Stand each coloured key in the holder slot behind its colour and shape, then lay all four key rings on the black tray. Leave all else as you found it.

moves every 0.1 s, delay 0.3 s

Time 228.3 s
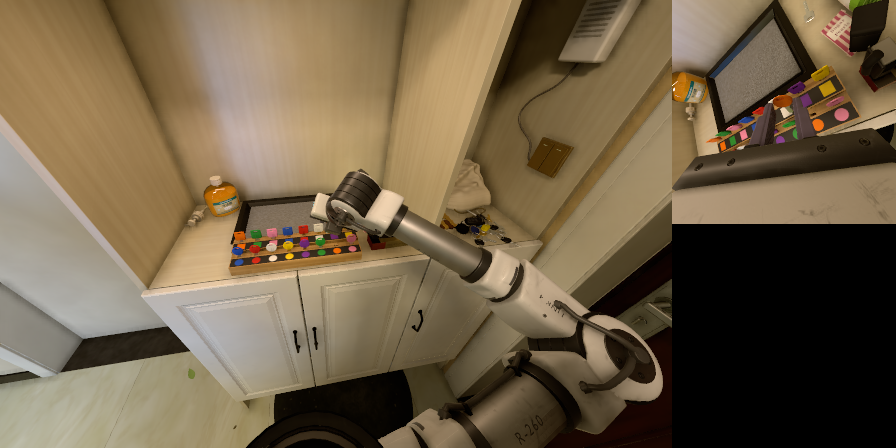C538 R500592369479569569595531499025e584580281 E488538

R505509495509493493500
R503506498507495495500
R501503500
hold
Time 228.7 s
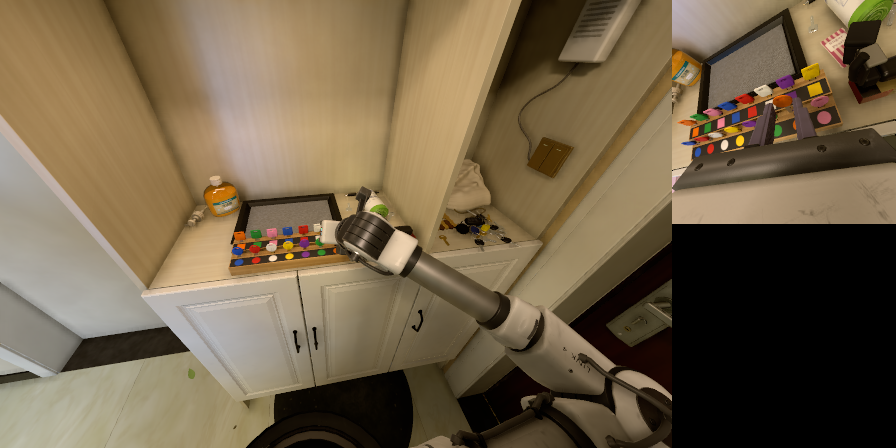C538 R503597366476559577597519515025e588588270 E488538

hold
R500503500501499501500
R500505501501498501500
R500505501
R500504500
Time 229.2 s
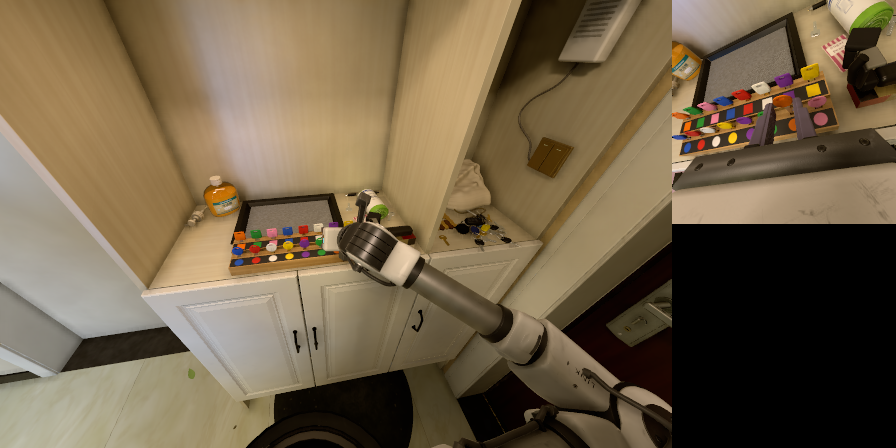C538 R503597366476557579597516518025e588591268 E488538

R500504500
R500505500
R500507500
R500509500
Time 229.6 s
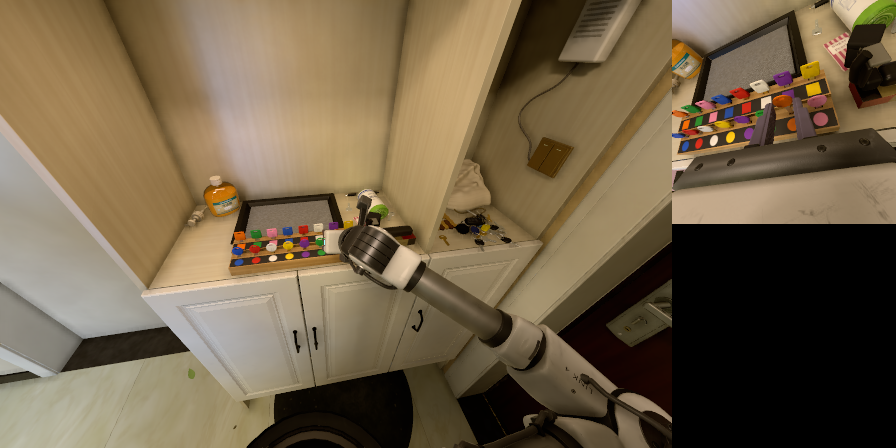C538 R503600366474556579597517520025e588593267 E488538

R500509500
R500509500
R500507500
R500505500
